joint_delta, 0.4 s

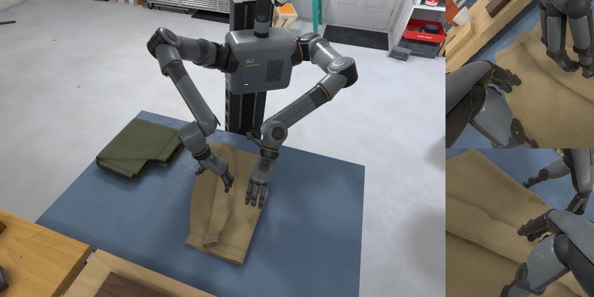R joints -58 141 44 95 147 -47 -54, 533 -308 867, -12 -17 -98, 44 88 -21, 96, tips 17 -13 122, 29 103 124, 6 107 125, -18 107 121. L joints 98 23 -99 85 67 -43 64, 611 -168 856, 0 0 -100, -82 57 0, 96, tips 17 13 122, 29 -106 123, 6 -107 125, -18 -107 121. Torso joints 546. Base. Camera 1230 -428 1701, -70 16 -70, 21 98 0

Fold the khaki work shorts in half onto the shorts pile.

R480526520472511493492500t500500501i500502499m500500500r500500500 L495510500497502501495500t500500500i500501500m500500500r500500499 B495500493
